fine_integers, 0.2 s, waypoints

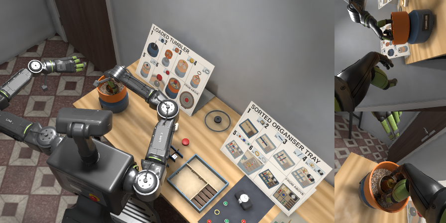R 479 223 129, 0 -1 -100, 58 82 0, 43, tips 15 8 125, 15 87 126, 6 44 66, -10 42 59, -22 41 53. L 502 423 177, 85 -1 -53, -13 97 -22, 37, tips 15 -21 125, 24 -73 126, 6 -73 125, -10 -40 66, -21 -39 59. Base. Camera -410 -534 1522, 51 26 -82, 44 -90 -1
47948,22339,12884,9463,29911,-65,4258,1527,770,12452,1483,8677,12569,636,4380,6593,-1011,4182,5854,-2171,4083,5317,50152,42273,17673,-2752,21152,-1623,3715,1515,-2063,12457,2398,-7250,12559,607,-7306,12518,-951,-3986,6559,-2097,-3870,5928,0,0,0

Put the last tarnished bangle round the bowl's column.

47947,22308,12746,9414,29859,-113,4246,1513,665,12451,1478,8779,12567,639,4378,6608,-1047,4119,5902,-2102,4080,5357,50177,42318,17686,-2753,21151,-1626,3707,1560,-2063,12464,2395,-7246,12561,539,-7346,12588,-954,-3993,6518,-2165,-3961,5934,1,14,6
